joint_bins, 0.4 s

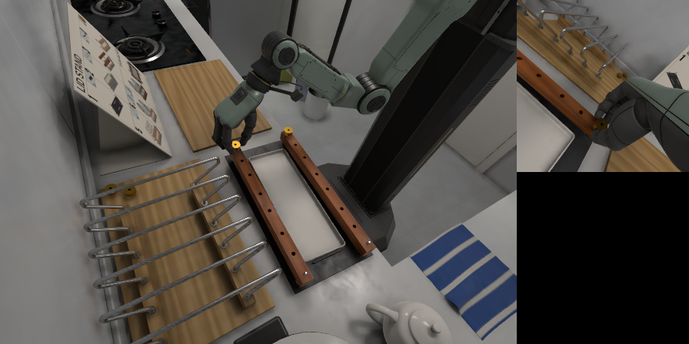R joints 11 11 112 11 -88 -15, 613 -41 71, 0 1 -100, 99 13 0, 21, tips 19 35 149, 31 75 151, 8 76 150, -14 48 80. Torso joints 625. Base. Camera 834 435 620, -33 -52 -79, -89 44 9

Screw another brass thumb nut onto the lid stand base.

101 124 134 58 127 224 6 130 145 120 127 120 125 127 121 124 128 128 124 128 128 128 128
